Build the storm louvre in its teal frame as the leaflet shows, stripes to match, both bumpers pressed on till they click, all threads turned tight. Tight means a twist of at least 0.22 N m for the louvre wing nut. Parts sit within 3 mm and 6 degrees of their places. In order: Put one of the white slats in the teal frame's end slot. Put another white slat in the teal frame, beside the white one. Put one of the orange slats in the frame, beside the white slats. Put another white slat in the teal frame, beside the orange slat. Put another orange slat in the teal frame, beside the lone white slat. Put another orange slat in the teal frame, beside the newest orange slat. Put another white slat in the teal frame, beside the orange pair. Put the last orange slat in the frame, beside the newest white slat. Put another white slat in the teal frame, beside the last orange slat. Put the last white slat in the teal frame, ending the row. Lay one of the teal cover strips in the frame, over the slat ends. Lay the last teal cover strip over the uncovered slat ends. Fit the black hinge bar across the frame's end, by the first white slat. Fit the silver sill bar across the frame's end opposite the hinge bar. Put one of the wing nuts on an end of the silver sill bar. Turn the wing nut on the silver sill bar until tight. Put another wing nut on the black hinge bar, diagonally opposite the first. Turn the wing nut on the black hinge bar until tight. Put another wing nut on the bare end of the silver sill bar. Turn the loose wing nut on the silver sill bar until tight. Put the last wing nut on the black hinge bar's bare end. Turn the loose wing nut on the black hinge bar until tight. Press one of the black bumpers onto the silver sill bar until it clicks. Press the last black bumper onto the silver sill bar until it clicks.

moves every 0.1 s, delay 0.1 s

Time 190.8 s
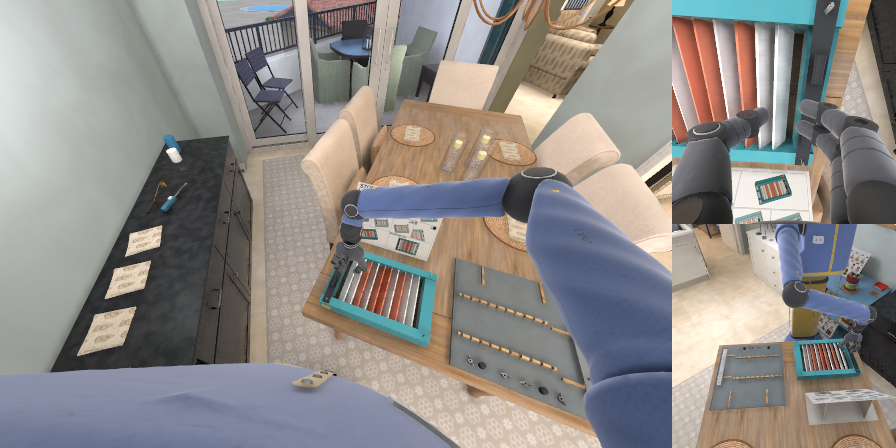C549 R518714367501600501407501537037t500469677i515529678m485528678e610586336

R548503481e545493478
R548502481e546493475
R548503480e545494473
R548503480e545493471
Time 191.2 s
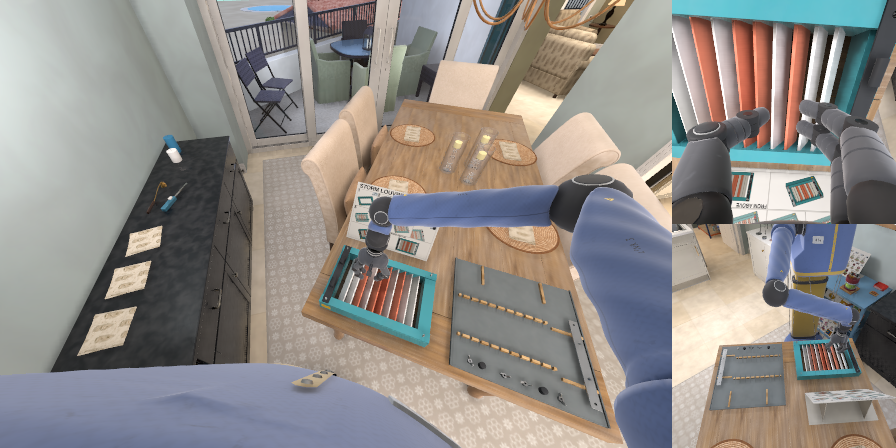C549 R538715359501600500407501537037t500469677i515529678m485528678e629583327

R548502481e543492470
R548502481e542492468
R547502481e540492467
R547502481500500500500e538492465
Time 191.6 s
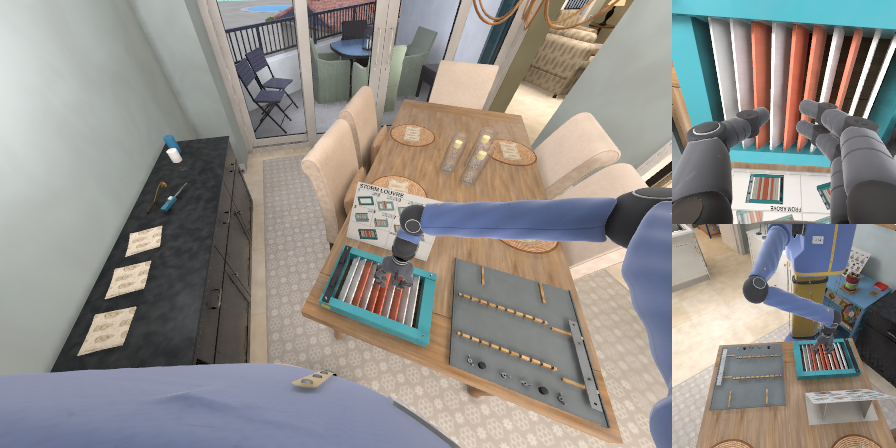C549 R559716351501600500407501537037t500469677i515529678m485528678e647581314

R548503481e538490463
R549503480e537490461
R548502481e534490461
R548502481
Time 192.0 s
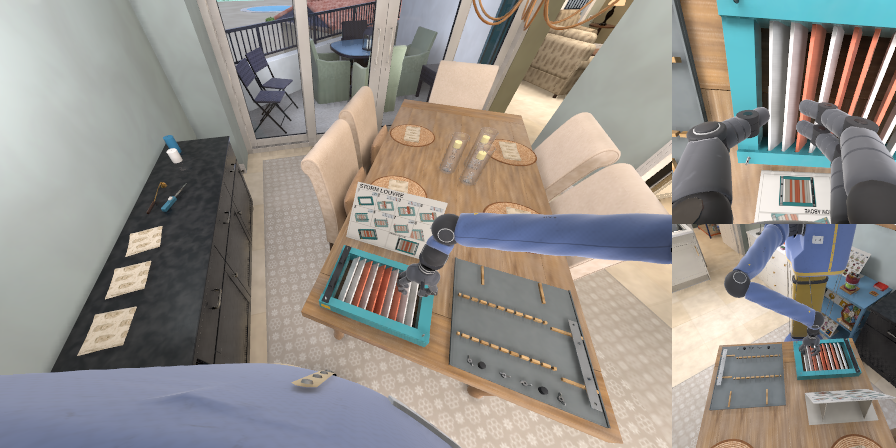C549 R580716343501600500407501537037t500469677i515529678m485528678e662578299

R548502481
R548502480
R547502481e526491458
R548502481e523490459
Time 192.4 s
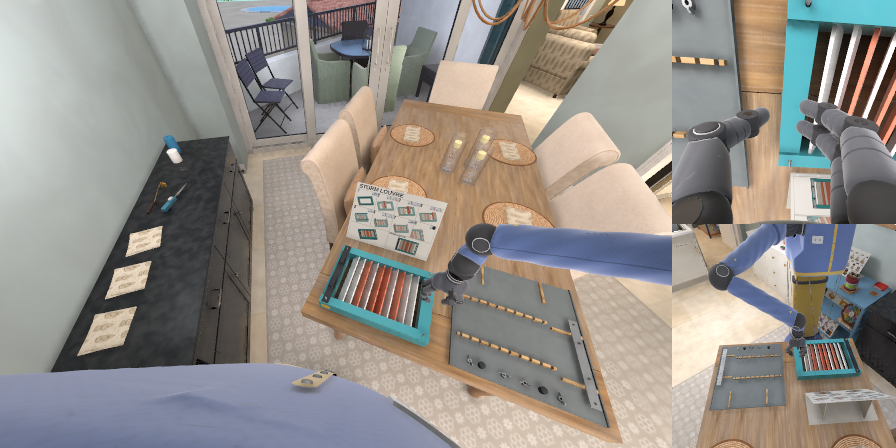C549 R601717335501600500407501537037t500469677i515529678m485528678e675575281

R548502481e522489458
R548502481e521490456
R548502481e519492456
R548502480e517491457
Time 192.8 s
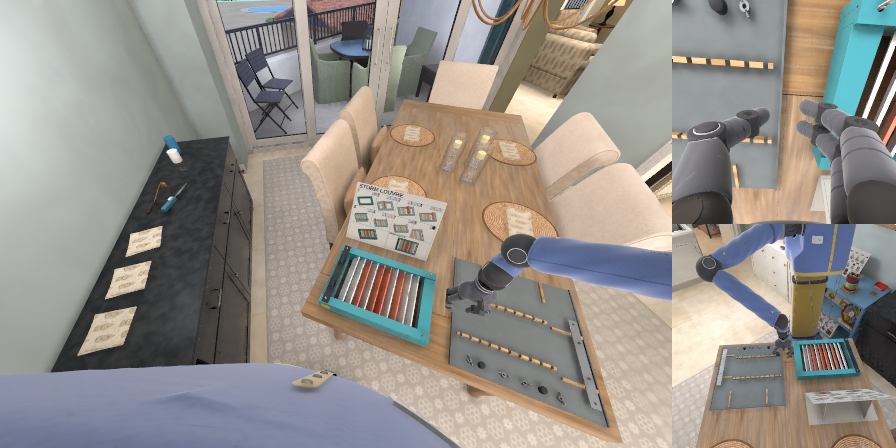C549 R622718327501600500407501537037t500469677i515529678m485528678e684571264

R549502480e515493457
R548501482e513492459
R547501482e510492464
R548501481e509493463
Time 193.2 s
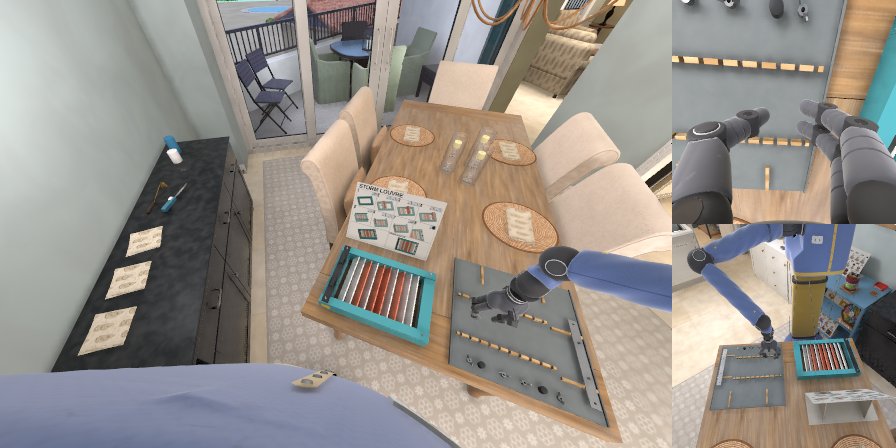C549 R643719319500600500407501537037t500469677i515529678m485528678e690568247

R548502480e508495463
R548502480500500500500e506495467
R548502481e505495469
R547501482e504500467
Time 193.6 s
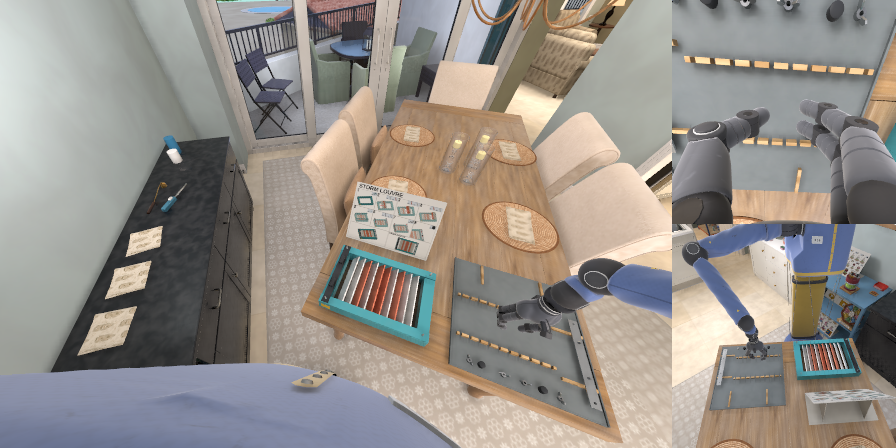C549 R664719310500600500407500537037t500469677i515529678m485528678e694566232

R548502481e503505466
R548502480
R548501481
R547501482
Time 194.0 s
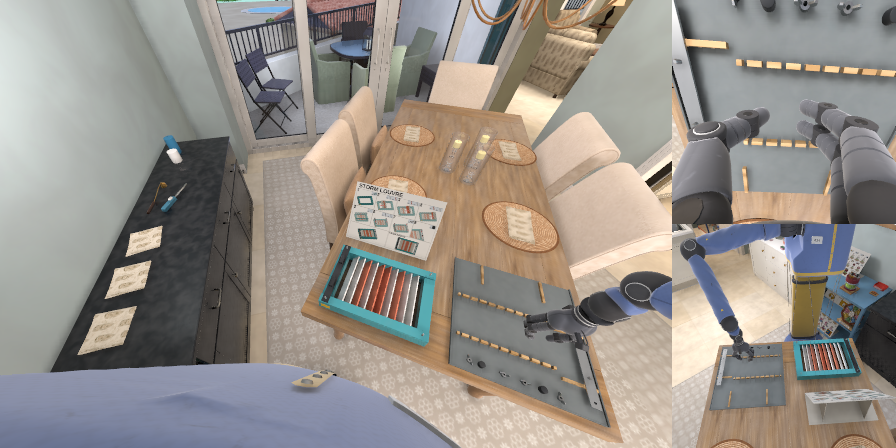C549 R685720303500600500407500536037t500469677i515529678m485528678e695566219

R548502481
R548502480e500496487
R548502480
R546504482
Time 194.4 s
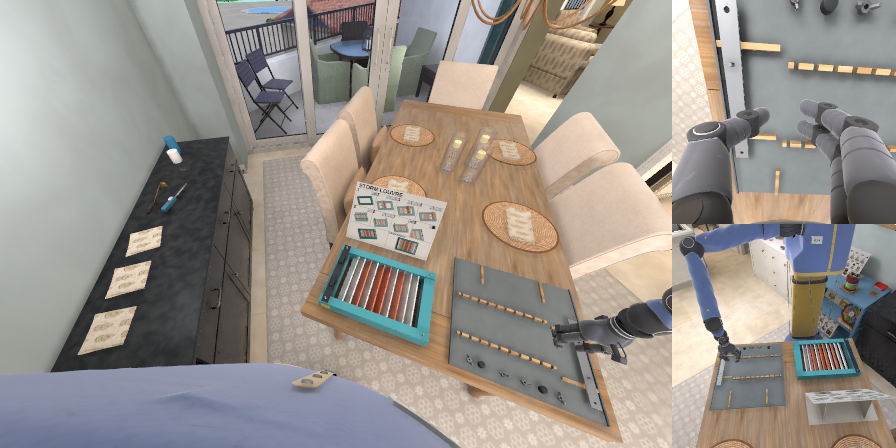C549 R705721295500600499407500536037t500469677i515529678m485528678e695566211

R536513485
R527521489
R514523494
R505520497
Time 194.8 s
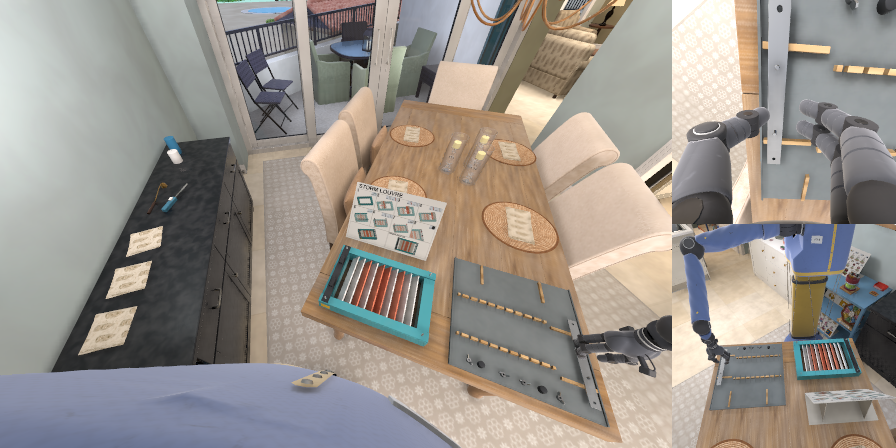C549 R722726288500600499407500536037t500469677i515529678m485528678e694568211

R500510499
hold
R498499499
hold
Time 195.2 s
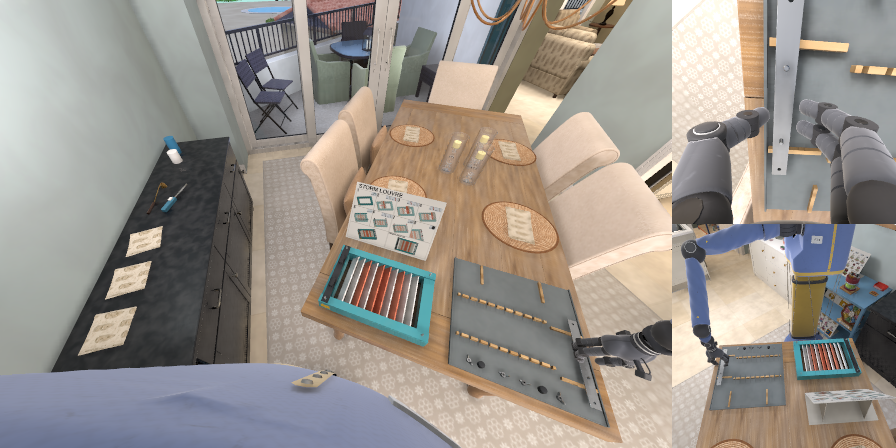C549 R724732288500600499407500536037t500469677i515529678m485528678e694570213

hold
hold
hold
R499499500
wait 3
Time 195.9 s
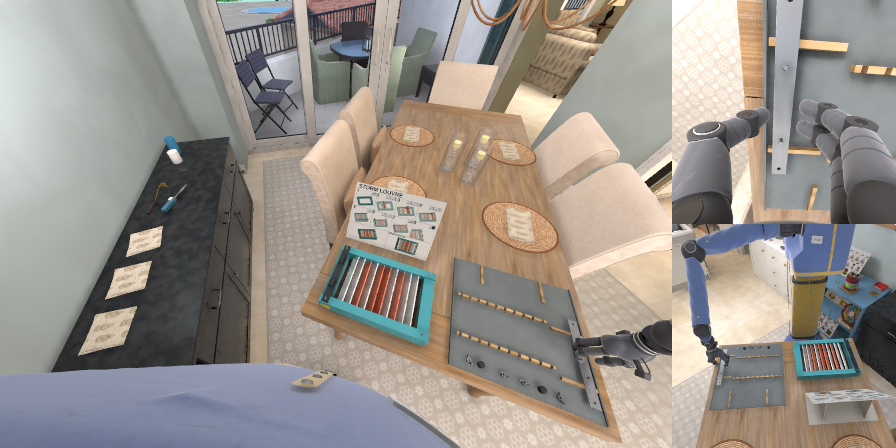C549 R724732288501600499407501537037t500469677i515529678m485528678e694570213

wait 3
R498506500e500502510
R498512500
R498512500
R497510500
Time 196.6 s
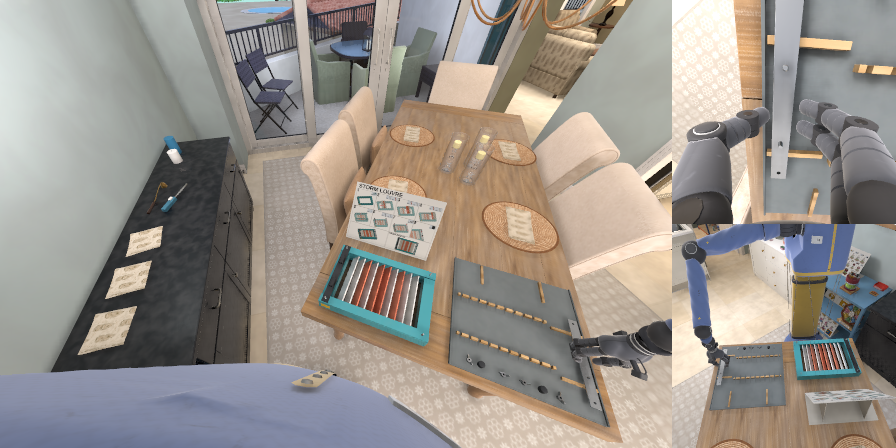C549 R724735288501600499407501537037t500469677i515529678m485528678e694571216

R492505502500501500500
R487502503
R490500502500500500500
Rt500501500
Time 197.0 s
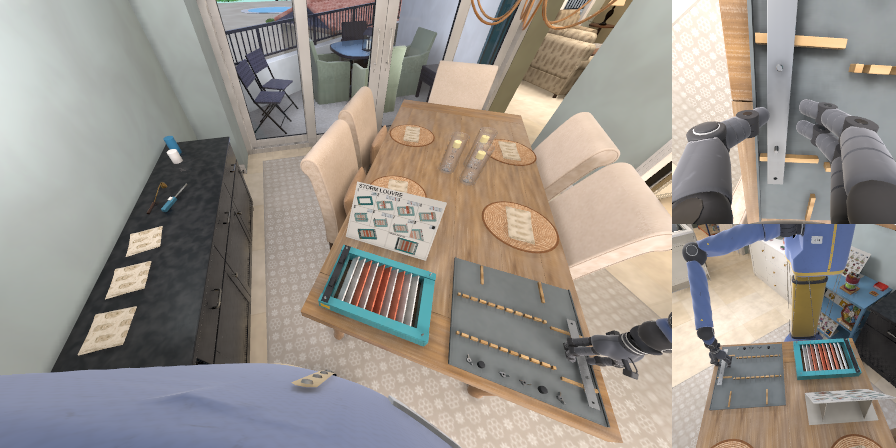C549 R720737289500600499407501537037t500469677i515529678m485528678e694572217

R500501499
R502503499
R501505499
R499506499
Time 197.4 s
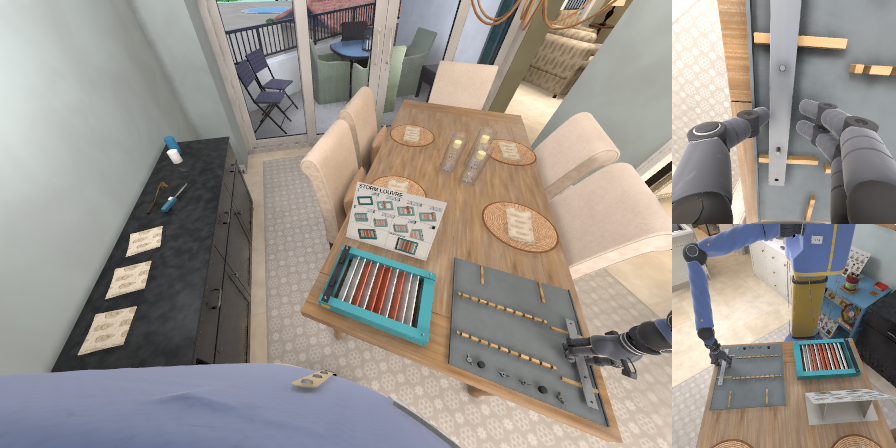C549 R721738289500600499407500537037t500470677i515529678m485528678e694573217

hold
hold
Ri500495500m500495500
hold
Ri500495500m500495500
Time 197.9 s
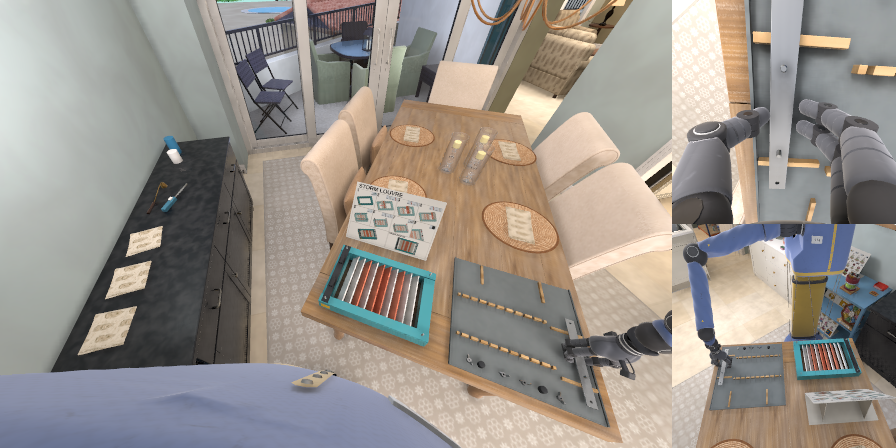C549 R721739289500600499407501537036t500470677i515528678m485528678e694573218

Ri500495500m500495500
Ri500495500m500495500
Ri500495500m500495500
Ri500495500m500495500
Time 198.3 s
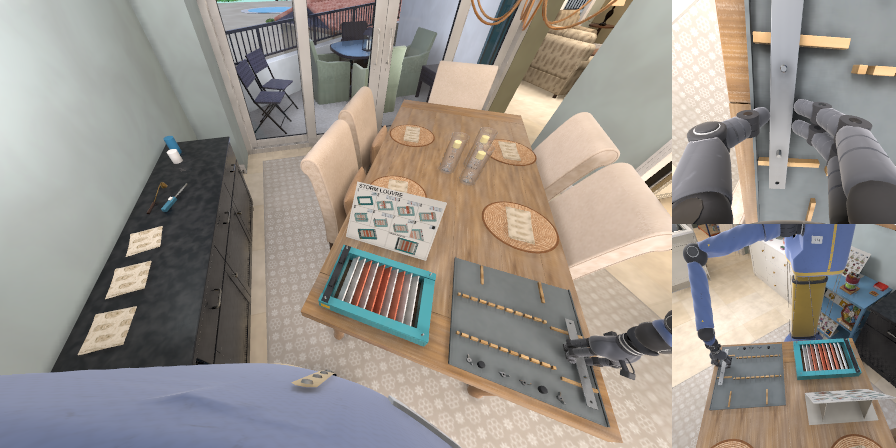C549 R721739289500600499407501537030t500469677i515522678m485522678e694573218

Ri500499500m500495500
Ri500501500m500494500
Rm500494500
Rt500503499i500497499m500497498
Rt500506498i500494498m500495497
Rt500509498i500492498m500493497
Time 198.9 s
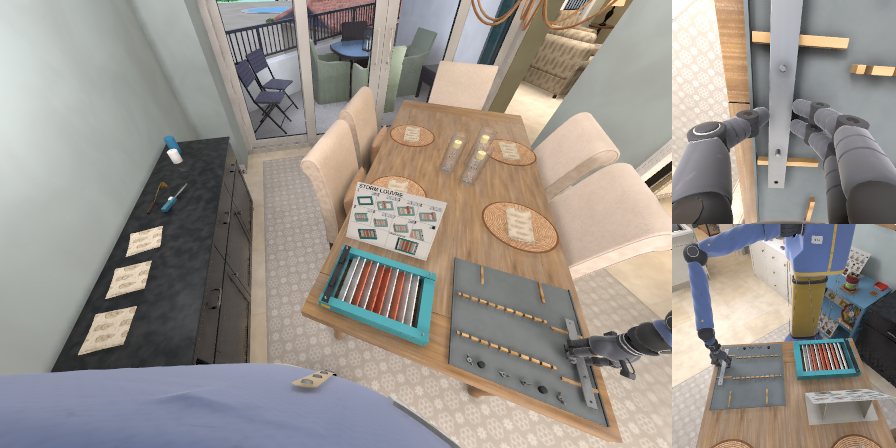C549 R721739289500600499407500537027t500469677i515519678m485519678e694573218

Rt500509498m500493498
Rm500493498
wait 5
R499492500
R499482500
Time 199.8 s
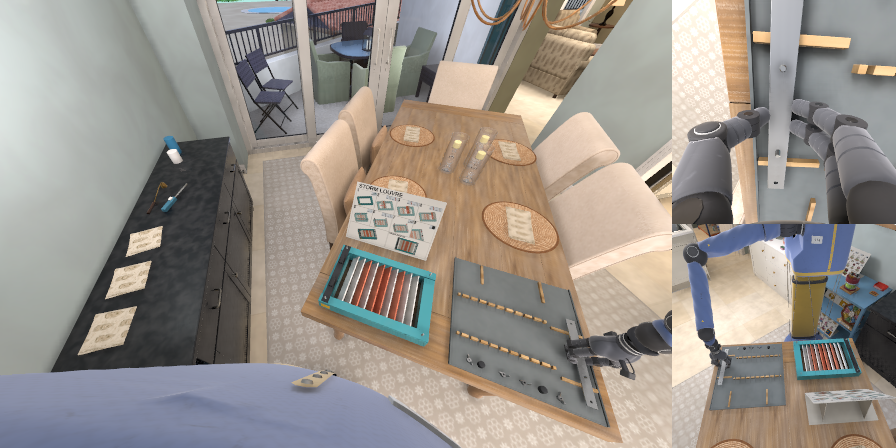C549 R721739289500600499407501537026t500470676i515518678m485518678e694573218

R499470499
R497461499
R490457503e502483486
R480460506e502483492
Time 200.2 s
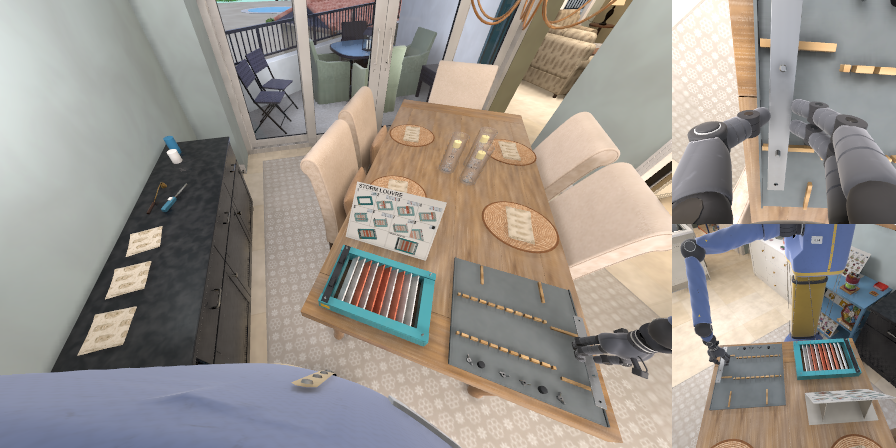C549 R720727289500600500407501537026t500470676i515519678m485518678e694568211

R467475512
R455491517
R449500519
R450501519
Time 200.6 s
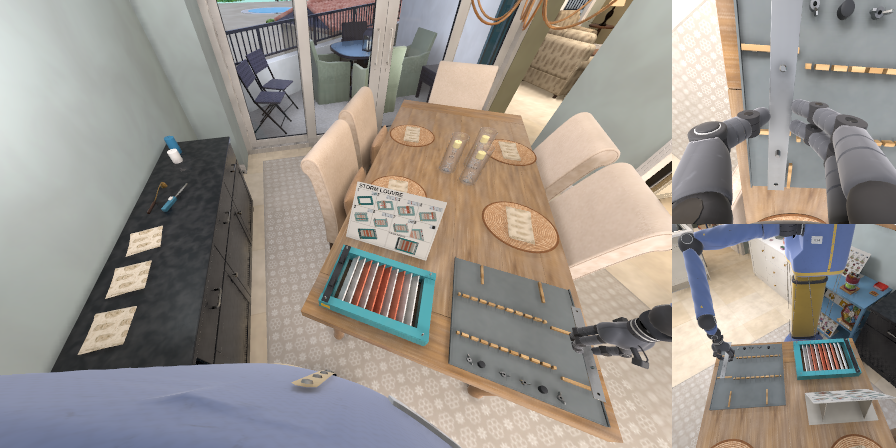C549 R708716294501600500407501537026t500470676i515518678m485518678e695563209

R449500517499499501500e500501521
R449499517
R449499518
R450500518
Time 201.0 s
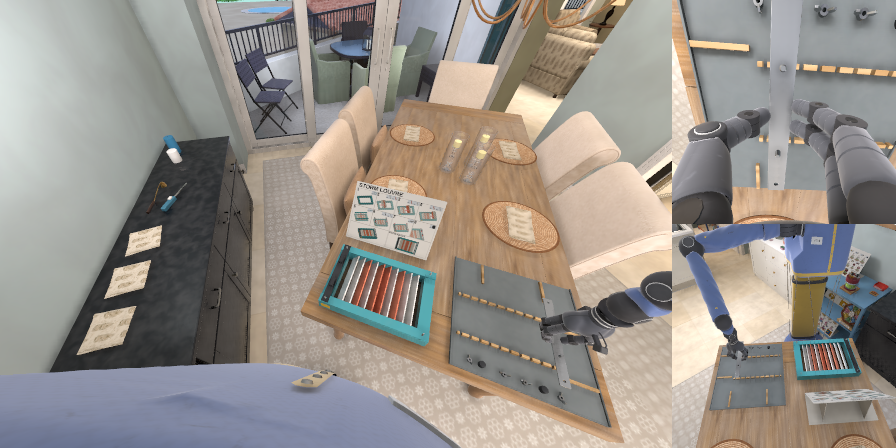C549 R687715302500600499407501536026t500470676i515518678m485518678e695563217

R450500518
R449500518e496504530
R450500518e495503532
R449500519500500501500e494504534
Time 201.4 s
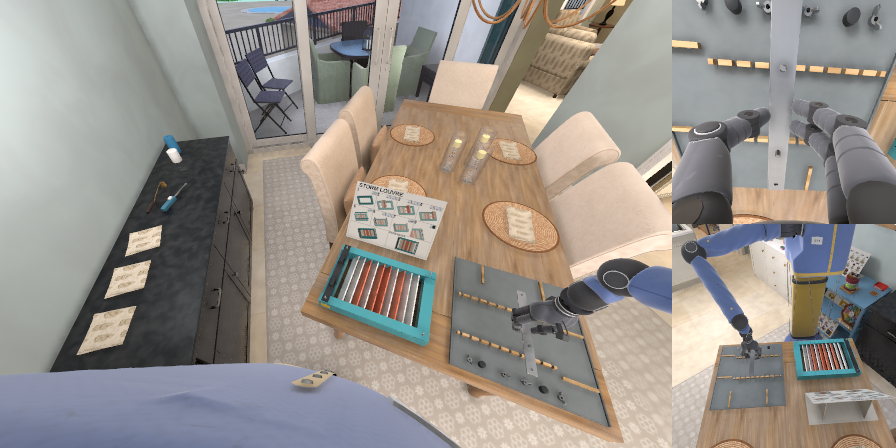C549 R666716310500600499407501536026t500470676i515518678m485518678e694567228

R450501517
R450499517
R450499517
R450500518e488507539
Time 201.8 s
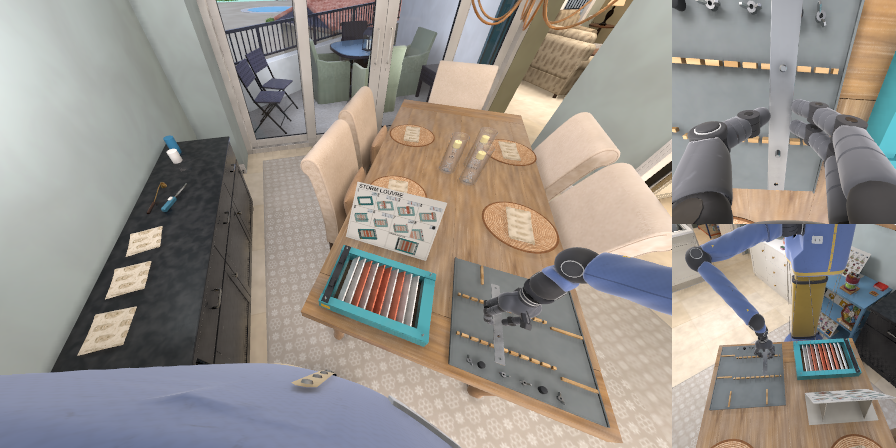C549 R645717317500600499407500537026t500470676i515518678m485518678e691570242

R449501518499500501500e487505541
R449500519e485506541
R450500518e484507539
R449500517
